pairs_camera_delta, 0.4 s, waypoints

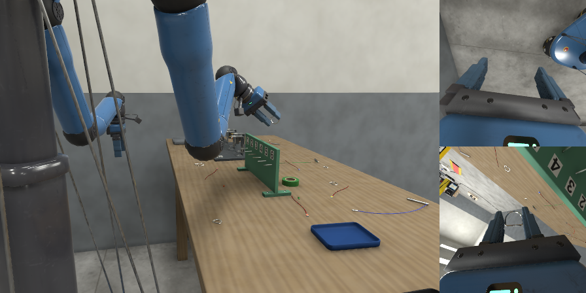R 188 -100 1064, 74 59 33, -64 46 62, 37. L -434 20 1301, 2 97 24, 15 23 -96, 94. Base. Camera 363, 1 -98 -21

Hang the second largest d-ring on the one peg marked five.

R: position x=-68 y=+41 z=-16 rotation rx=+23.2 ry=+18.1 rz=+13.7 grip=-9 | L: position x=+0 y=+0 z=+0 | base forward=+0 left=+0 turn_left=+0.0
